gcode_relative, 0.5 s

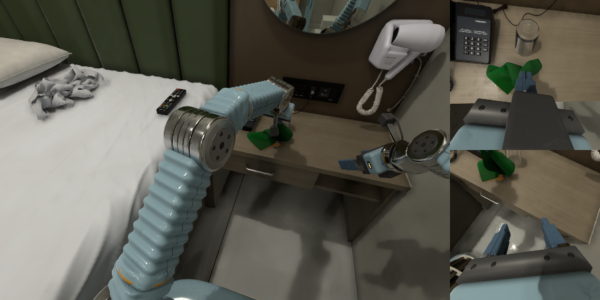R 571 -201 158, 61 28 -74, 58 -79 17, 66. L 747 33 130, 61 -9 -79, -14 -99 0, 2. Camera 52 24 592, 70 22 -68, 31 -95 0

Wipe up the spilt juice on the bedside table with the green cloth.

T1 G91 G1 X0.0 Y-0.1 Z0.0
T2 G91 G1 X0.6 Y48.9 Z-60.6 A0.3 B1.2 C2.1 S0.0
